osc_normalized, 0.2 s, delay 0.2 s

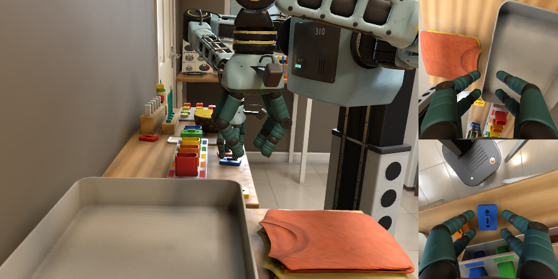R 315 -56 37, 0 0 -100, 58 81 0, 45, tips 19 -31 131, 19 30 131, -19 30 131, -19 -30 131. L 467 362 200, 0 0 -100, 99 -16 0, 25, tips 19 21 131, 19 -21 131, -19 -20 131, -19 21 131. Base. Camera 702 835 367, -32 -90 -29, -94 34 1

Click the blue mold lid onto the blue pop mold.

[0.003, 0.001, -0.027, 0.000, 0.000, 0.000, 0.20, 0.000, 0.000, 0.000, 0.000, 0.000, 0.000, 0.000, 0.000, 0.000, 0.000, 0.000, 0.000, 0.000, 0.000, 0.000, 0.000, 0.000, 0.000, 0.55, 0.000, 0.000, 0.000, 0.000, 0.000, 0.000, 0.000, 0.000, 0.000, 0.000, 0.000, 0.000, 0.000, 0.000, 0.000]
